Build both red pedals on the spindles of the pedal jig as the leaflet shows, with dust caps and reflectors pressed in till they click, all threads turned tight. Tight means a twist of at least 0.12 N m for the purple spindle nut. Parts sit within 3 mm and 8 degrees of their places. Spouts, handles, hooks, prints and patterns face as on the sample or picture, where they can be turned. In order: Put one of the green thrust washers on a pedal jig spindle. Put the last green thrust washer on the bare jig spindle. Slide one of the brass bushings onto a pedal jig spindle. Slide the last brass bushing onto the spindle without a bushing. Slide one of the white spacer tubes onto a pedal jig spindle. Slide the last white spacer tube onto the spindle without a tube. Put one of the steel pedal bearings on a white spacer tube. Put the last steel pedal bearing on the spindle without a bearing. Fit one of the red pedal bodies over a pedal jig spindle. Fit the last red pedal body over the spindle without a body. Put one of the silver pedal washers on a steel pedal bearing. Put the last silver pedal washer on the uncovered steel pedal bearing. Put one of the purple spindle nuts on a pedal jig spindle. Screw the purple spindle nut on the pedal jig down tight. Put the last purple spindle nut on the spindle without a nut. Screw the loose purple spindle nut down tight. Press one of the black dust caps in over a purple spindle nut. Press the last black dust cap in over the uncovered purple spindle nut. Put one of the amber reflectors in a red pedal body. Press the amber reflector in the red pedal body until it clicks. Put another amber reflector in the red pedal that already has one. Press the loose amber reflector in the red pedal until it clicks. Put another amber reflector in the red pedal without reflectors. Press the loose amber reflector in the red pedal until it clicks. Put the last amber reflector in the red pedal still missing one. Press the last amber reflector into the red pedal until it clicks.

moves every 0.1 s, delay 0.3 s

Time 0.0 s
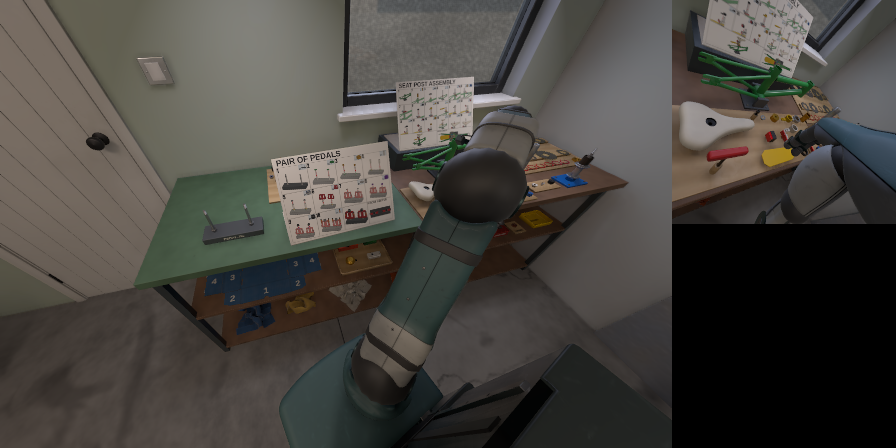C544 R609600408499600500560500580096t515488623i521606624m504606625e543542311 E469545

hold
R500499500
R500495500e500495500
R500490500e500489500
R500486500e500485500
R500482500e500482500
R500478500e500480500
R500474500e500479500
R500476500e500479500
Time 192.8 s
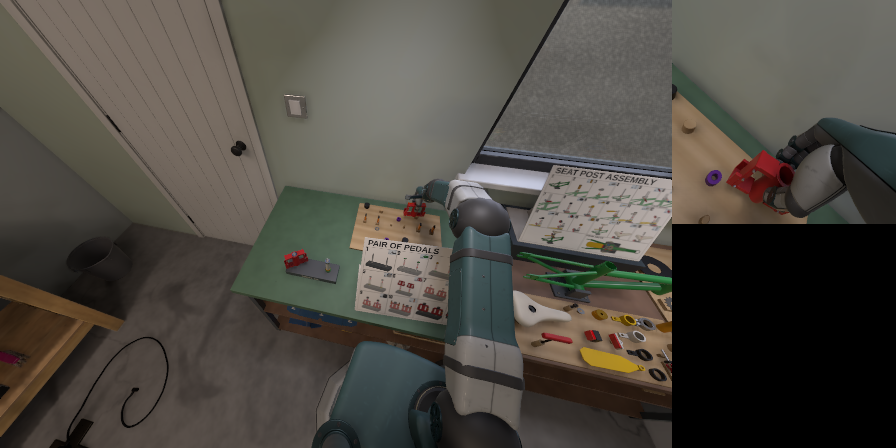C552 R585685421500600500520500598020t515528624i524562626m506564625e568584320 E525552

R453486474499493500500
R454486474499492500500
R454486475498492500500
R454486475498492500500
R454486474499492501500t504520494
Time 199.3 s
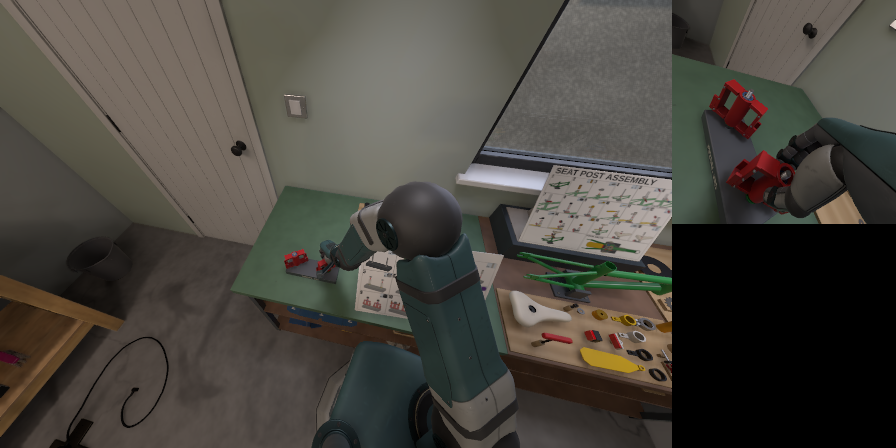C552 R490687353495600499460499592019t514528624i524562626m506563625e524555296 E525552

R499500501
R499500500
R500500499
R500500498
R501500499
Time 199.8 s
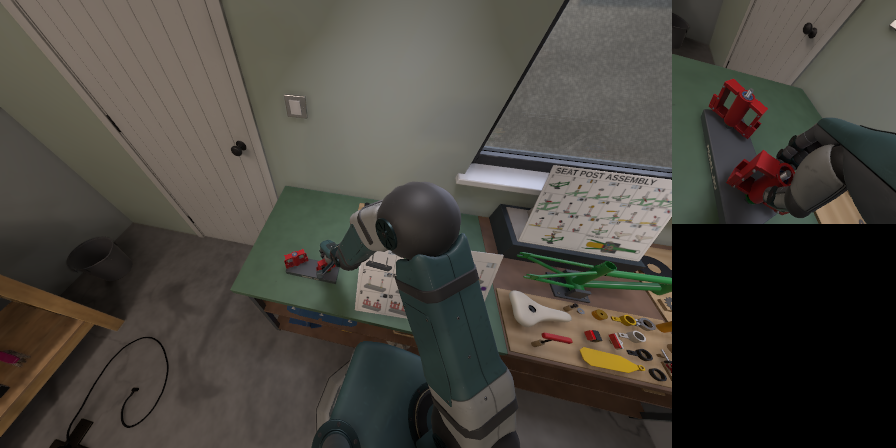C552 R490687354495600500460499592020t515528624i524562626m506563625e524555296 E525552

R501500500
hold
hold
R500504500
R500506500
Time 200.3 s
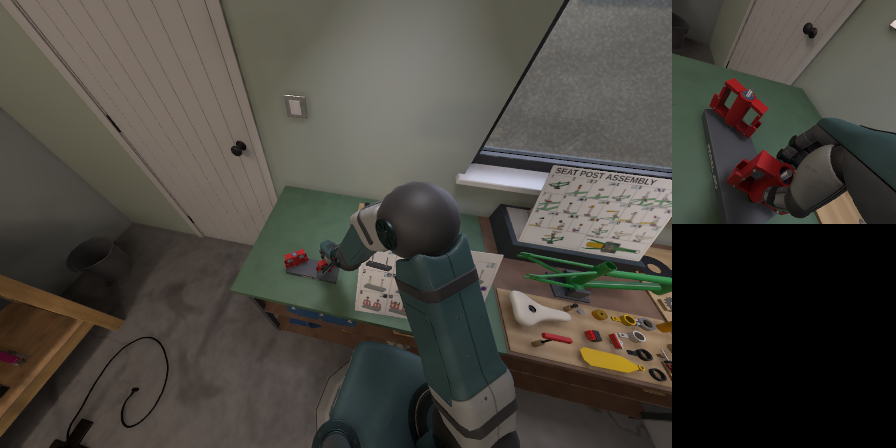C552 R490687353495600500460498592019t515528624i524562626m506563625e524555296 E525552

R500504500
R500501500
hold
hold
Rt501510498i499493498m500496499
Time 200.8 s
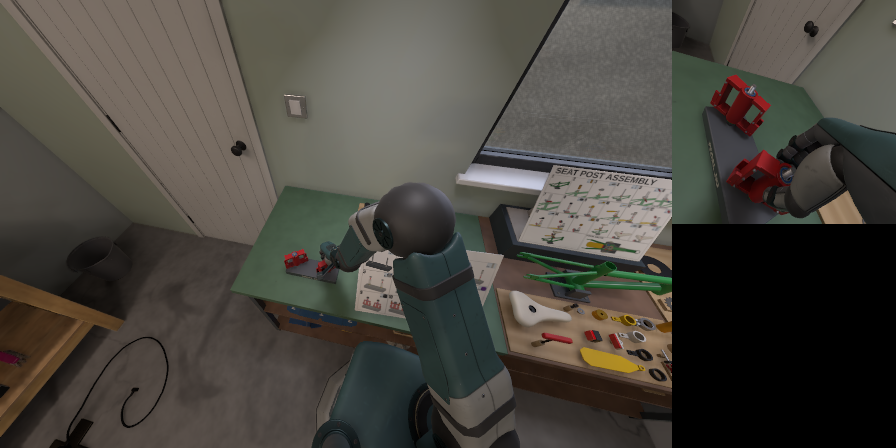C552 R490689353495600500460499592019t515528624i524562626m506563625e524556297 E525552

Rt499500500i500499500m500499500
Rt500498500i500502500m500502500
Rt500496500i500504500m500504500
Rt501492500i500512500m500510500
Ri500512499m500510500
Rt500496500i500507499m500506500
Rt500500499
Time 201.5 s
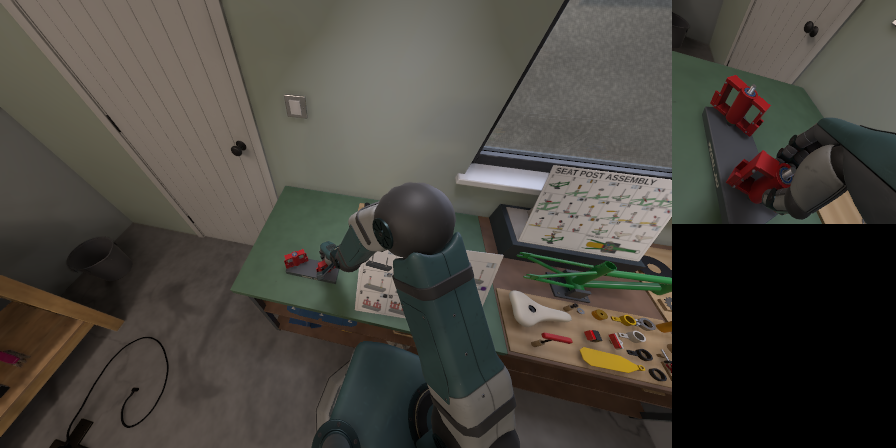C552 R490689353495600500460498592025t515525625i524564626m506565625e524556297 E525552

Rt500501500i500499500m501499500
hold
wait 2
R500493500
R500485500
R500479499
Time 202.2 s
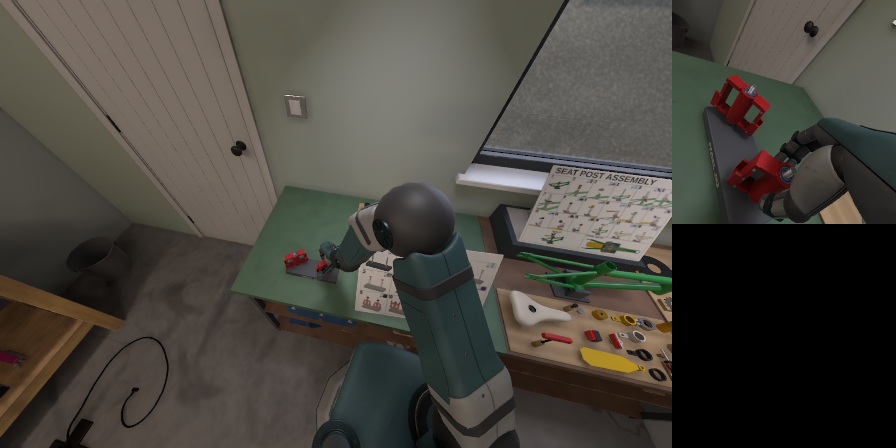C552 R490689353495600500460498592038t515520625i524574625m507573625e524557297 E525552

R500476500
R500479500
R500484500
R500492500
hold
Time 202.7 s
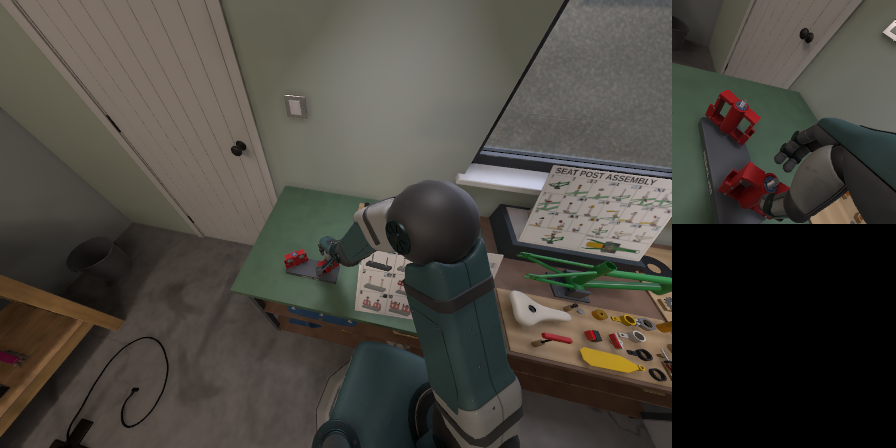C552 R490680353495600500460498592038t515520625i524573625m507573625e526551292 E525552

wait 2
Rt500497500i499505501m499496498
Rt500487501i497515502m498483487
Rt500476500i495525500m499472467
Rt500472498i494526497m500476458
Rt500479497i494518496m501488464
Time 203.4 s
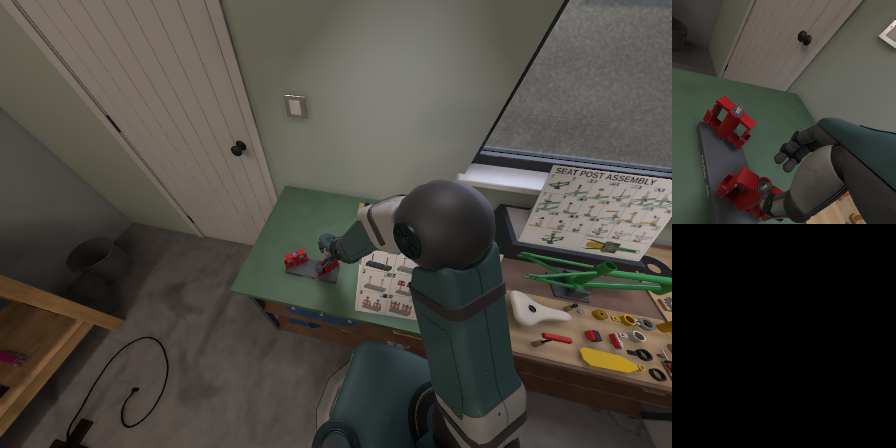C552 R490677353495600500460498592039t515520625i524574626m507572625e528548289 E525552

hold
Ri498503499
Rm500500498
Rt500506502i500494502
R504498508498503500500t500516501i499481498
